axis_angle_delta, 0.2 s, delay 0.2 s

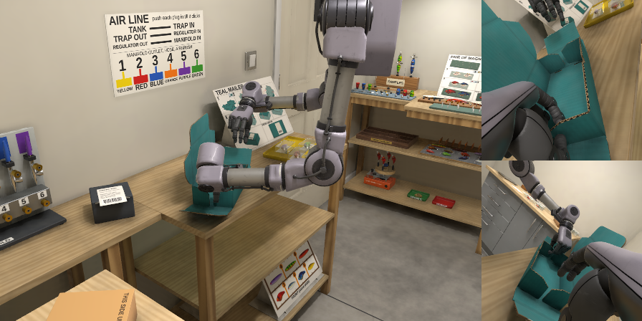R 380 -200 126, 5 34 -94, 10 93 35, 74, tips 15 1 124, 24 88 125, 5 92 125, -11 40 66, -27 38 59. L 391 111 29, -3 -5 -100, -39 92 -3, 0, tips 14 -38 108, 21 -50 109, 5 -45 63, -12 -43 55, -28 -40 51. Base. Camera 50 1217 638, 21 -90 -38, -97 -23 0

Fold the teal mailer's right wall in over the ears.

right position: 0.4 -7.0 -4.9; rotation: 0.98 -0.11 -0.15 9.6; gripper: 5.9; thumb: 0.0 0.9 0.0; index: 0.0 -0.5 0.0; middle: 0.0 -0.8 0.0; ring: 0.0 0.0 0.0; little: 0.0 0.0 0.0
left position: -0.3 0.1 -0.6; rotation: 0.11 0.99 -0.01 0.8; thumb: 0.4 -1.5 -0.9; index: -0.1 1.4 -1.1; ring: 0.0 0.1 0.1; little: 0.0 0.0 0.0
base: 0.0 0.0 0.0
